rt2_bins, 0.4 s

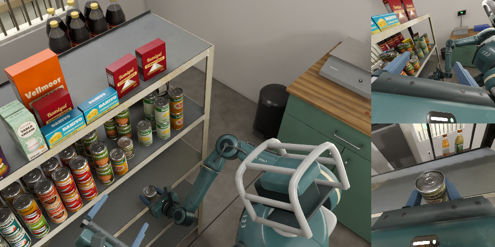R 541 84 901, 95 -1 -31, -1 -100 -1, 52. L 307 331 1349, 38 -91 -17, -86 -28 -43, 110. Camera -104 544 2143, 47 -49 -73, -72 -69 0

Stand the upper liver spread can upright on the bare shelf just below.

0 181 127 91 128 128 128 162 128 128 128 128 128 128 0
